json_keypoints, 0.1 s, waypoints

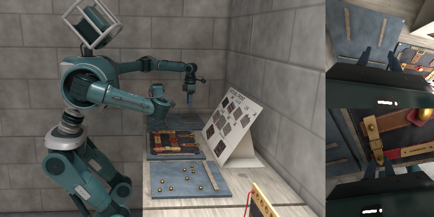R 349 107 41, 0 0 -100, 1 -100 0, 24. L 548 279 129, 0 -1 -100, 0 -100 1, 48. Base. Camera 289 -1296 539, 6 96 -27, 100 -6 2
{"right": {"points": [349.0, 106.8, 161.2, 348.7, 128.9, 41.2, 349.0, 85.0, 41.2]}, "left": {"points": [548.5, 280.0, 248.7, 548.3, 245.2, 128.9, 548.5, 313.4, 128.5]}, "base": [0.0, 0.0, 0.000]}

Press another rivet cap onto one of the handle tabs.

{"right": {"points": [354.3, 94.2, 171.6, 354.2, 116.3, 51.7, 354.3, 72.5, 51.6]}, "left": {"points": [548.3, 279.2, 248.0, 547.7, 244.4, 128.2, 547.8, 312.7, 127.8]}}
